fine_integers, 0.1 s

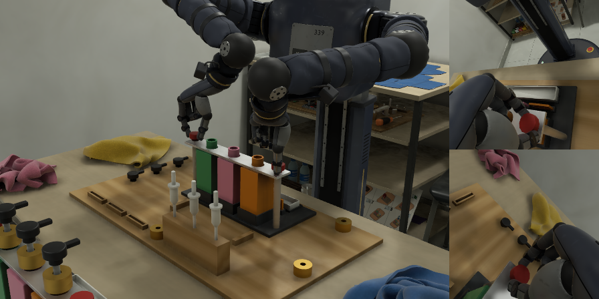R 526 -60 958, 0 0 -100, 4 -100 0, 10, tips 18 29 124, 16 63 125, 7 45 62, -10 43 56, -22 42 51. L 568 187 956, 0 -1 -100, 87 49 -1, 10, tips 17 -29 124, 15 -64 126, 6 -45 62, -10 -43 56, -22 -42 51. Base. Camera 1445 732 1371, -74 -57 -35, -61 79 0
52556,-6000,95773,-31392,-688,-73,966,1836,2916,12351,1564,6294,12492,682,4469,6249,-985,4300,5554,-2172,4186,5060,56771,18747,95582,15907,27053,-154,1005,1659,-2946,12405,1506,-6391,12556,609,-4512,6230,-1030,-4321,5603,-2201,-4218,5103,0,0,0

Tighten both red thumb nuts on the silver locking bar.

52375,-5884,95756,-31411,-529,-2,0,1942,6205,10952,2221,2822,10694,679,4473,6293,-1000,4241,5578,-2119,4158,5125,56600,18946,95749,16143,27002,-64,0,1870,-5822,11297,2100,-3305,11206,602,-4468,6279,-1054,-4315,5578,-2145,-4175,5101,12,0,-2
